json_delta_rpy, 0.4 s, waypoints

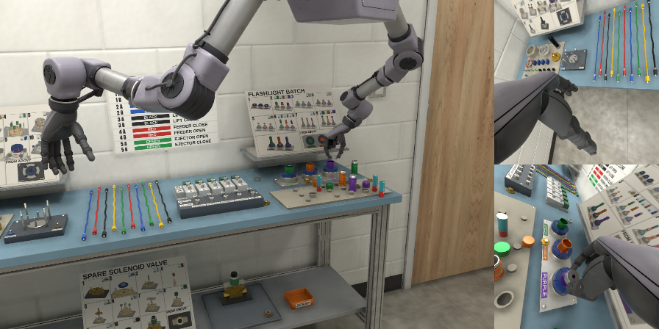R 282 -546 963, -1 1 -100, 92 39 0, 12, tips 14 26 124, 22 63 125, 5 43 66, -12 41 58, -27 38 54. L 492 451 1141, -37 -5 -93, -93 -7 37, 96, tips 15 12 123, 26 -105 124, 5 -106 125, -16 -106 122, -40 -102 103. Base. Camera -441 945 1402, 60 -75 -28, -79 -61 -3

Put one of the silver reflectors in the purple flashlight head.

{"right": {"position": {"x": 15.1, "y": -3.5, "z": -6.3}, "rotation": {"roll": -0.3, "pitch": -0.3, "yaw": -3.2}, "grip": 0.00, "thumb": {"thumb_x": 1.3, "thumb_y": 9.1, "thumb_z": -1.6}, "index": {"index_x": -1.0, "index_y": -7.6, "index_z": -2.0}, "middle": {"middle_x": 0.0, "middle_y": 1.0, "middle_z": -3.8}, "ring": {"ring_x": -0.1, "ring_y": 1.4, "ring_z": -2.6}, "little": {"little_x": 0.0, "little_y": 1.0, "little_z": -1.6}}, "left": {"position": {"x": -0.2, "y": 0.3, "z": 0.1}}, "base": {"forward": 0.0, "left": 0.1, "turn_left": 0.0}}
